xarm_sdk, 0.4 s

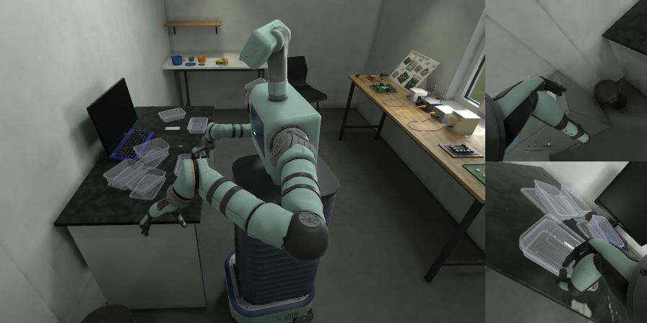R 307 -351 46, 1 14 -99, 96 -29 -3, 0, tips 14 29 90, 16 45 91, 5 37 56. L 419 301 302, 0 0 -100, -100 0 0, 81, tips 13 10 103, 18 -89 104, 3 -90 105. Base. Camera 315 844 881, -16 -80 -57, -98 20 0
right.set_servo_cartesian([307.0, -351.3, 45.8, -178.0, -8.0, 72.7])
right.set_gripper_position(0)
right.move_thumb(14.4, 28.6, 90.1)
right.move_index(16.1, 44.7, 91.4)
right.move_middle(5.5, 37.2, 56.3)
left.set_servo_cartesian([419.5, 300.8, 302.4, 179.9, -0.3, -90.2])
left.set_gripper_position(850)
left.move_thumb(12.7, 10.3, 103.3)
left.move_index(17.8, -89.0, 104.3)
left.move_middle(3.4, -89.5, 105.2)
base.move(0.0, 0.0, 0.0)

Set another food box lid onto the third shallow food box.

right.set_servo_cartesian([306.5, -351.7, 34.2, -177.8, -7.9, 73.1])
right.move_thumb(15.3, 32.0, 88.1)
right.move_index(17.0, 41.2, 89.4)
right.move_middle(5.5, 37.2, 56.4)
left.set_servo_cartesian([419.4, 300.9, 302.4, 179.8, -0.3, -90.2])
left.move_thumb(12.7, 10.2, 103.3)
left.move_middle(3.4, -89.5, 105.3)
base.move(0.0, -0.1, 0.0)
